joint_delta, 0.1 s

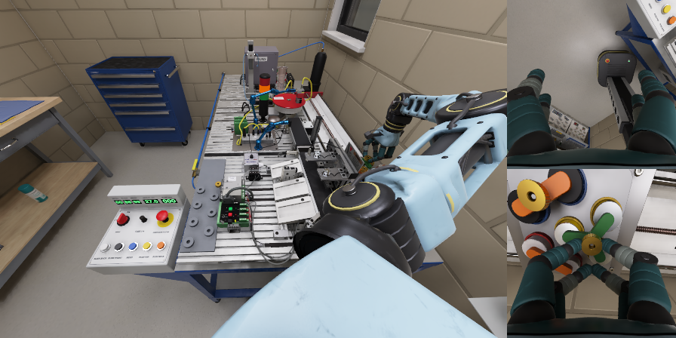R joints 46 114 -87 57 -53 69 154, 119 -770 109, 0 0 -100, 79 -61 0, 19, tips 19 -17 131, 19 18 131, -19 6 128, -19 -6 127. L joints 115 72 -86 116 -70 111 -43, 379 300 304, 0 0 -100, 0 -100 0, 112, tips 19 66 131, 19 -66 131, -19 -66 131, -19 66 131. Torso joints 750. Base. Head -46 46. Camera 108 -59 571, 49 -50 -72, -72 -70 0

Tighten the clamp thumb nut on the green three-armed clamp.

R508491504484491510406506t500496500i500504500m500504500r500496500
